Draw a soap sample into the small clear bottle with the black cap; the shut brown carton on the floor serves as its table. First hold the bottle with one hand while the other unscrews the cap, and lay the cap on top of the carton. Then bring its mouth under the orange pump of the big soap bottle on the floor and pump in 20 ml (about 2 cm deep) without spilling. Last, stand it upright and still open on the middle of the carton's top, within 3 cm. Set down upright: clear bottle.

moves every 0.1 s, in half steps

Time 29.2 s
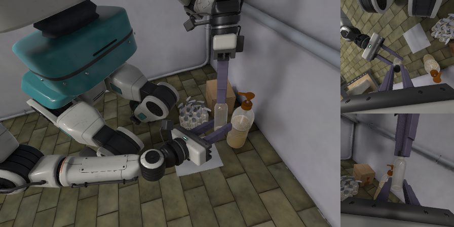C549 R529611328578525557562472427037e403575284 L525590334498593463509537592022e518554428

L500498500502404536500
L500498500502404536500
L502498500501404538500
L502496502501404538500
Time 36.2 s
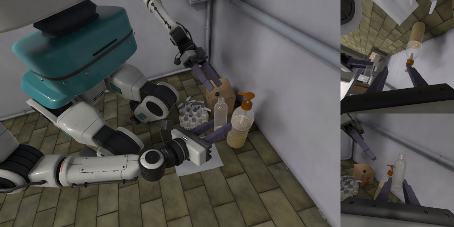C549 R528611328578525557562472427037e403575284 L530613373549550428559542569066e460542475

L481470453485522474500
L479472455485522474500
L479470455483522474500
L479470455483522476500
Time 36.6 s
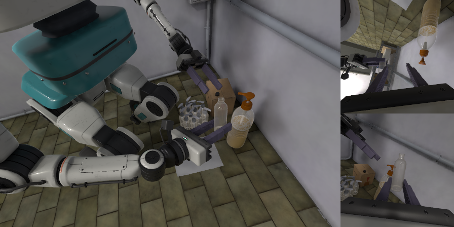C549 R528611328578525557562472427037e403574284 L525606363544531415577535553066e459546472

L481472453485520476500
L483474454485520474500
L490478452485522474500
L494484451485522474500
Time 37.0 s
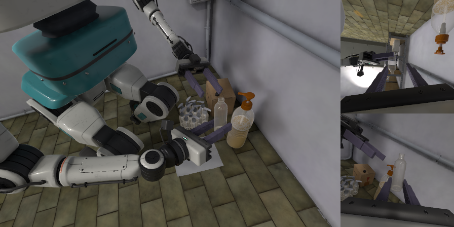C549 R528611328578525557562472427037e403574284 L522601352534513407590524536066e462552467

L500488452486520478500
L503492458488516482500
L502496470491512487500
L500498482497508492500e510516481
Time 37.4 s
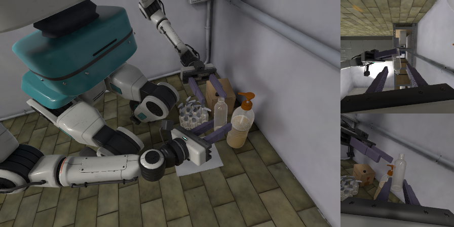C549 R528611328578525557562472427037e403574284 L522599343522499403597513522066e469559460

L501500492498504496500e503508490
hold
hold
hold
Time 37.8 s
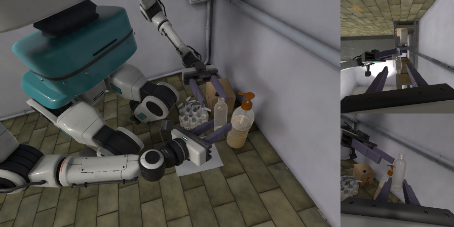C549 R528611328578525557562472427037e403575284 L522599342521498402597512520066e469560459

L504500484502500500488
L508498467
L512498449
L515500439
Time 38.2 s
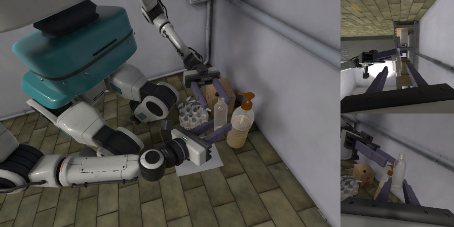C549 R528611328578525557562472427037e403575284 L524598335521499402597511520057e472563455

L513498445
L509498461
L504500480
hold
